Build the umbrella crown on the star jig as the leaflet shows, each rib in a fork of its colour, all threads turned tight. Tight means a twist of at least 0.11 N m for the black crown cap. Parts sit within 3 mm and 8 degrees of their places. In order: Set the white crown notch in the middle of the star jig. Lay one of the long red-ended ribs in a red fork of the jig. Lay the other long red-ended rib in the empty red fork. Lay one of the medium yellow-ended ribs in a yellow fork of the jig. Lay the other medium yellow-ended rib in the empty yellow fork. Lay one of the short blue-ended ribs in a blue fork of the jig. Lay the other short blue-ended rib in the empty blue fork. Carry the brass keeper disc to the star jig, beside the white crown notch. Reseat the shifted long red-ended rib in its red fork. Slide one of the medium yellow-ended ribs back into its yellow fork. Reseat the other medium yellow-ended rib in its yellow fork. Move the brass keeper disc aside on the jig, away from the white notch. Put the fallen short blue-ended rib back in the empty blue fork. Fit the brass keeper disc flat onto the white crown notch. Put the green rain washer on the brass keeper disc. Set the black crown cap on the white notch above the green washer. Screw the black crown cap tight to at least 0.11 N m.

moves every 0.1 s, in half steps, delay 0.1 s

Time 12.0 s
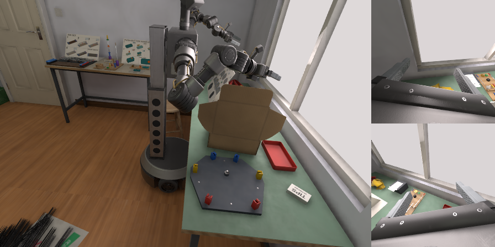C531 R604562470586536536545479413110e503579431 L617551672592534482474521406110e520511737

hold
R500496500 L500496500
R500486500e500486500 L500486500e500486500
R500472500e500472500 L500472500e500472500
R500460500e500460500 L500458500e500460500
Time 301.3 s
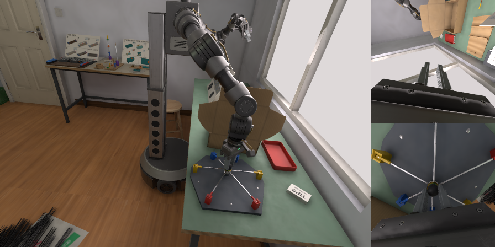C531 R557643399500600501413500452026e520531427 L612535600509534406535587535020e576552700

R497502500500584500500
R497502500501556501500
R497502500501540501500
R499502501500538503500
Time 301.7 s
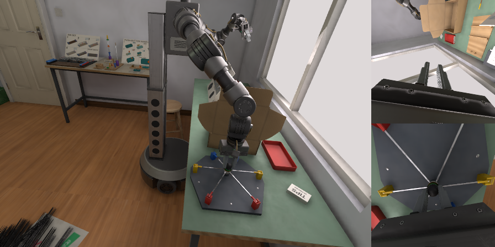C531 R557643399500600501400500505026e519532426 L612535600509534406535587535020e576552700

R499502501501538501500
R497502500501536501500
R497502500501536501500
R499502501501538501500
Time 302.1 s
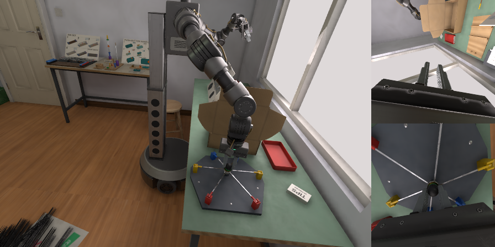C531 R557643399500600501405500531026e519533427 L612535600509534406535587535020e576552700

R499502501500538500500
R499502501500538500500
R497502500501536501500
R497502500501542501500
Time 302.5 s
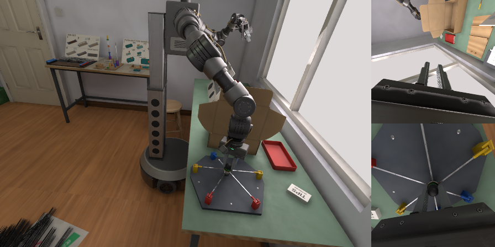C531 R557643399501600500417500556026e518533426 L612535600509534406535587535020e576552700

R499502501501568501500
R499502501501596501500
R499502501501612501500e499502501
R499502501501614501500
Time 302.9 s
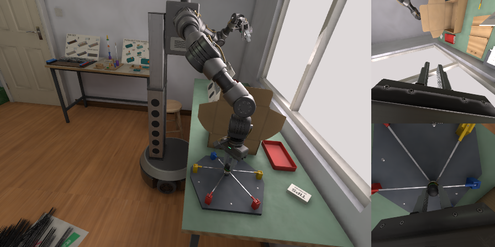C531 R557643399501600500459500591026e517534427 L612535600509534406535587535020e576552700

R499502501501614501500
R499502501501614501500
R499502501501616501500
R499502501501614501500
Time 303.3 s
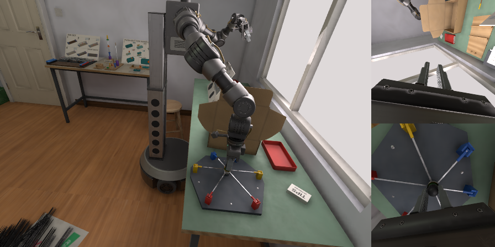C531 R557643399500600500540500592026e517535427 L612535600509534406535587535020e576552700

R499502501501612501500
R499502501501614501500
R499502501501616501500e497504503
R499502501500606500500
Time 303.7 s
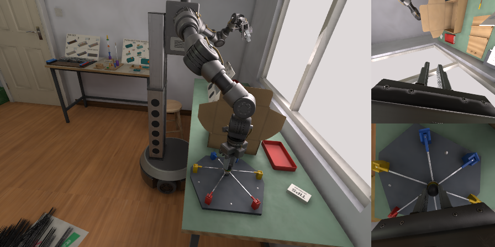C531 R557643399500600500594500533026e516537427 L612535600509534406535587535020e576552700

R499502501500568500500
hold
hold
hold
